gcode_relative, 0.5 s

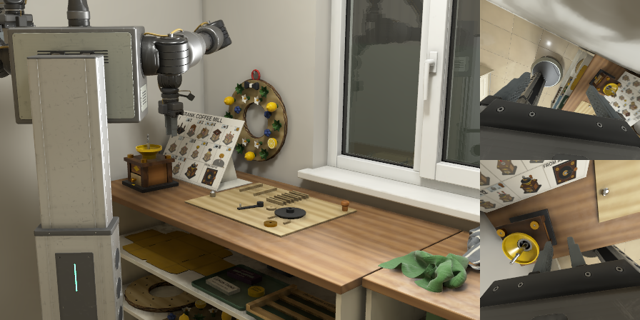R 567 -201 236, 1 0 -100, -79 -61 -1, 29. L 409 308 563, -1 0 -100, 79 -61 -1, 110. Base. Camera -1752 -444 666, 97 -1 -23, -1 -100 -1

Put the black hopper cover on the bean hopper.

T1 G91 G1 X-76.4 Y-116.3 Z-26.9 A-0.5 B0.0 C0.8 S44.4
